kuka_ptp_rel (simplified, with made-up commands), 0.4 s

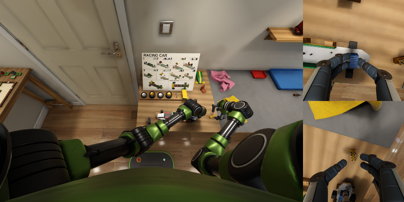R joints 43 0 101 36 -82 117, 424 -459 864, 0 0 -100, -94 -34 0, 31, tips 0 -25 145, 12 24 147, -12 24 147. L joints -56 26 62 20 -49 137, 417 -304 848, 14 -3 -99, 4 -100 3, 13, tips 0 16 145, 12 -14 146, -12 -15 146. Torso joints 697. Base. Head 0 62. Camera 97 -3 1684, 47 0 -88, 0 -100 0

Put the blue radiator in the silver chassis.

R: PTP_REL {A1 -0.06, A2 -0.17, A3 -1.56, A4 0.14, A5 1.43, A6 -0.97}
L: PTP_REL {A1 0.00, A2 0.00, A3 0.06, A4 -0.02, A5 -0.07, A6 0.03}
L: GRIP(0.2)
L: SET_thumb({thumb_x 0.0, thumb_y 4.9, thumb_z 1.7})
L: SET_index({index_x 0.0, index_y -5.6, index_z 1.7})
L: SET_middle({middle_x 0.0, middle_y -4.5, middle_z 1.4})
